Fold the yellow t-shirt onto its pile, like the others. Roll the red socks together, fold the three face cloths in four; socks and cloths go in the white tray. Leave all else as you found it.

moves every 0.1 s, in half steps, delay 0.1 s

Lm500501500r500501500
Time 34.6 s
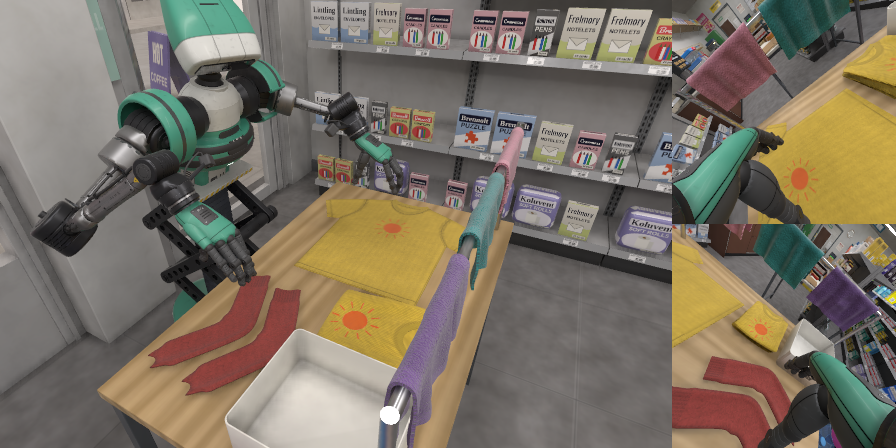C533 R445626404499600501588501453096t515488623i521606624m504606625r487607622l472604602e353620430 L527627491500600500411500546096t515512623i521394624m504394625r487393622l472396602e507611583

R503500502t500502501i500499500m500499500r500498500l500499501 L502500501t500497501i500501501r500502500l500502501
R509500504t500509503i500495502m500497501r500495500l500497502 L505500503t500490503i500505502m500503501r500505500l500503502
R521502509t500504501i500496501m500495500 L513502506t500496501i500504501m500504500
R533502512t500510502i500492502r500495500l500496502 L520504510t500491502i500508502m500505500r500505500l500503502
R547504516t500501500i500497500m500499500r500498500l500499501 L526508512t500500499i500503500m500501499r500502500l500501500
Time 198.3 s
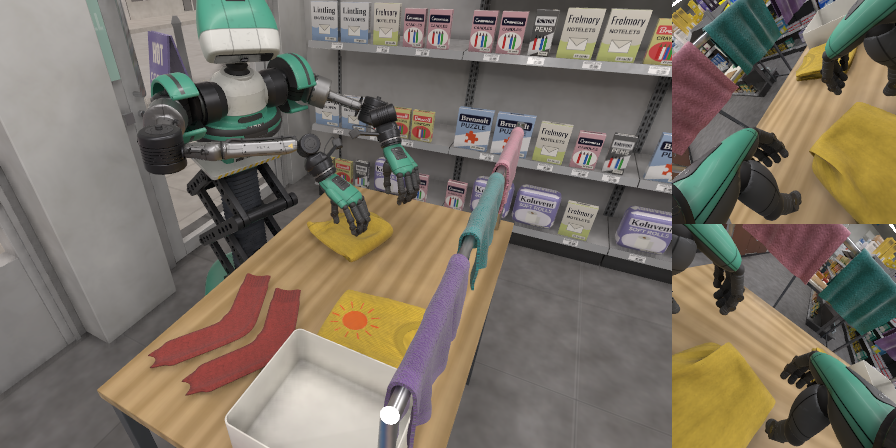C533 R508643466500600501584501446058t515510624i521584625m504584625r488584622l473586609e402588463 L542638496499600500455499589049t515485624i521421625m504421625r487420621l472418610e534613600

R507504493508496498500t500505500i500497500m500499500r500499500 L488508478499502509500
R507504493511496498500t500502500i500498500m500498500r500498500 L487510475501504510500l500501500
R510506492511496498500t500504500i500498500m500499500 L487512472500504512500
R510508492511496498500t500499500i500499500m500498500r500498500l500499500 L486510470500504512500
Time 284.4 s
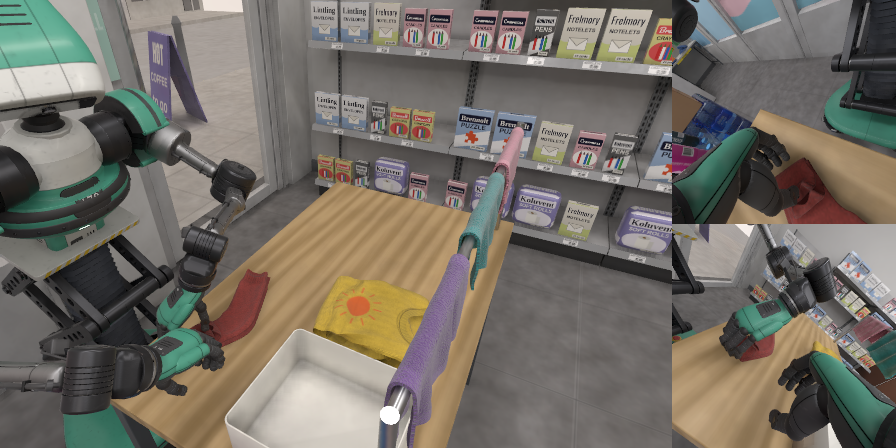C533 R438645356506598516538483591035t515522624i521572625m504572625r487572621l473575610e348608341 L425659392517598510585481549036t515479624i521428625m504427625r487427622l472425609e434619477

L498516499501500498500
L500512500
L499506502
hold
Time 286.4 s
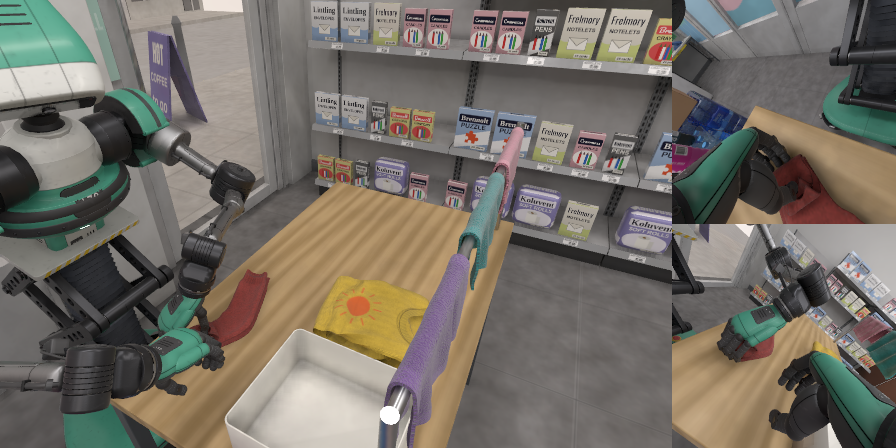C533 R438645356507598516538483591035t515522624i521572625m504572625r487572621l473575610e348608341 L426663392519598511585478549026t516472623i521432625m504430625r488432622l472431609e434620477

L502500501503500495500t500494499m500503500
L502500501503500495500i500503500r500502500l500502500
Lt500496499i500502500m500502500r500502500l500502500
L503500502503500495500t500496499i500503500m500503500r500503500l500503500
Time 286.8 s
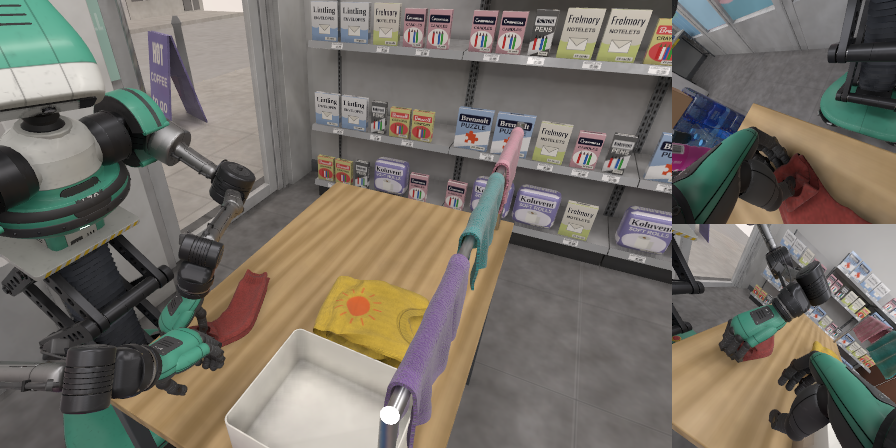C533 R438645356506598516538483591035t515522624i521572625m504572625r487572621l473575610e348608341 L426663392523597513584474548017t516466622i521436624m504433625r488435622l472433609e434619477

L503500502503500495500
L502500501504500493500t500497500i500502500r500502500
L502500501504500493500t500497500i500502500m500502500r500502500l500502500
L502500501503500492500i500502500m500502500
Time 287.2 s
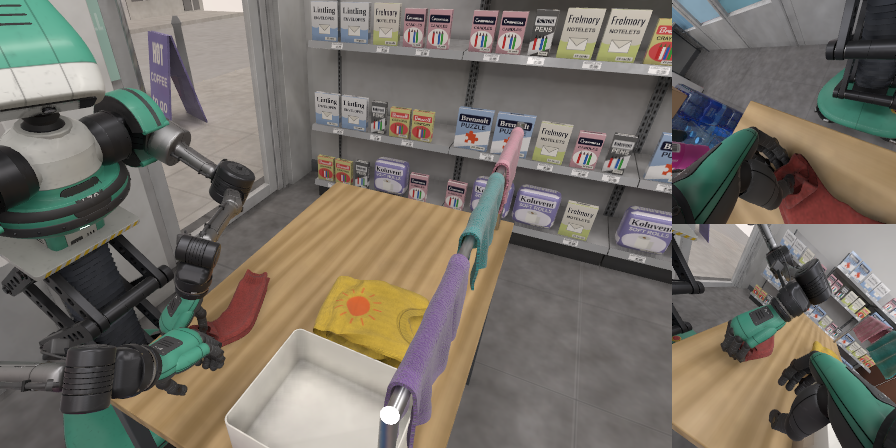C533 R438645356506598516538483591035t515522624i521572625m504572625r487572621l473575610e348608341 L427663392526595515583470547011t516463622i521438624m504435624r488438622l472436609e434618476

L502500501502500494500t500497500i500503500m500503500r500502500l500502500
L500500500502500497500t500497499r500502500l500502500
Lt500497499i500503499m500503499r500503500l500502500
Ll500503500
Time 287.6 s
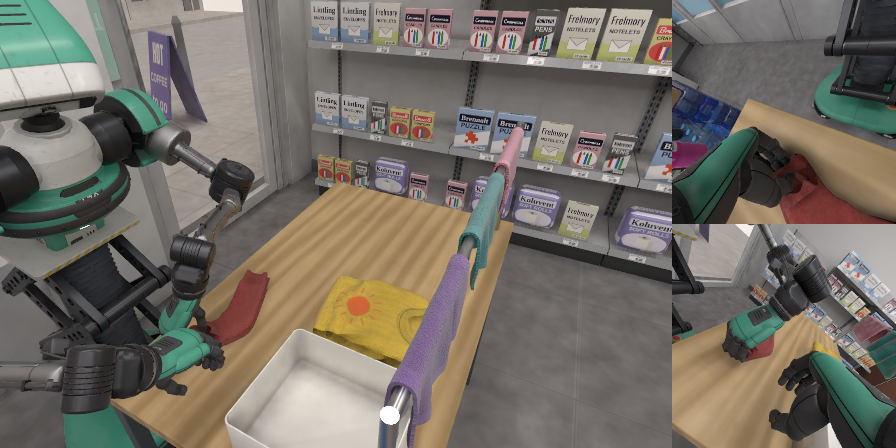C533 R438645356506598516538483591035t515522624i521572625m504572625r487572621l473575610e348608341 L427663393530594517581466547007t516461622i521440625m504438625r488440622l472439609e434617475

Lm500502500
Lt500497500i500503500
hold
Lt500496499r500501500
Lt500495499i499504499m500503500r500502500l500501500
Lr500503500
Lt500495499m500503499l500502500
Lt500494498i500505499m500503499
Lr500501500
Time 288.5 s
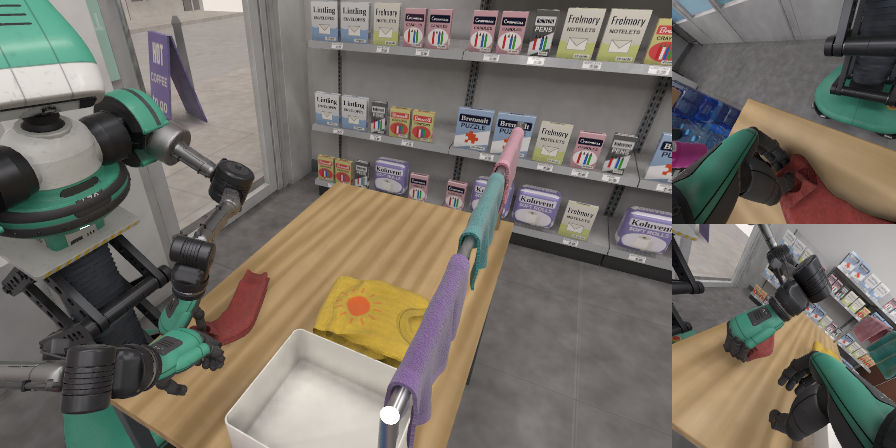C533 R438645356507598516538483591035t515522624i521572625m504572625r487572621l473575610e348608341 L427663393530594517582466547004t516461623i520441625m504441625r488445622l472443609e434617475

hold
Lt500493498i500505498r500501500l500501500
L501498503
L501496503498498503500m500503499
L503490502496498507500r500501500
L505486503492496512500
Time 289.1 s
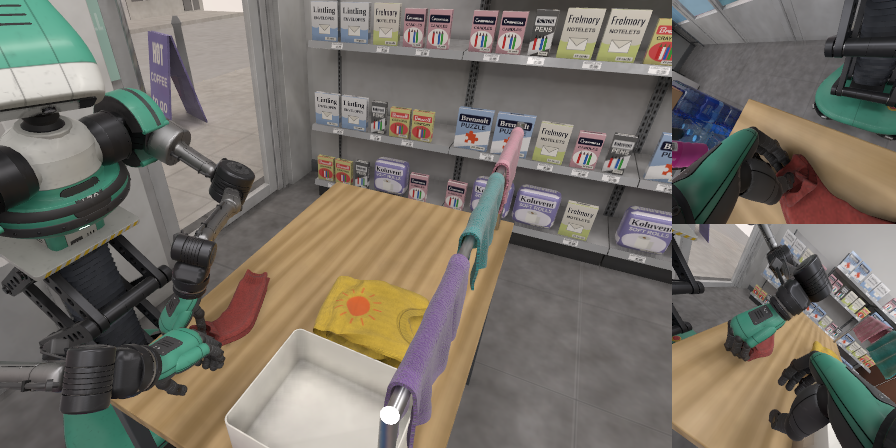C533 R438645356507598516538483591035t515522624i521572625m504572625r487572621l473575610e348608341 L427662393528595517582467548004t516460623i521442625m504442625r488446622l472444609e434617475

L507482504490494515500i500506499
L506482506488494518500
L507482504488494518500l501501500
L507484507488494518500t500493498m500503499r500501500
